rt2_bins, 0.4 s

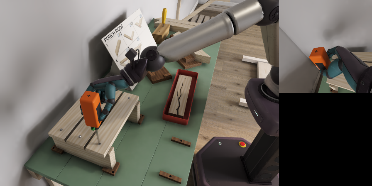R 760 283 274, 27 77 -57, 94 -34 -1, 36, tips 13 20 124, 25 71 125, 6 72 126, -10 43 56, -22 42 51. Base. Camera 608 679 721, 3 -74 -67, -100 -5 0

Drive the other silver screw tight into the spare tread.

0 128 128 128 128 128 128 198 130 127 129 128 128 128 128 126 127 128 128 128 128 128 128 128 128 128
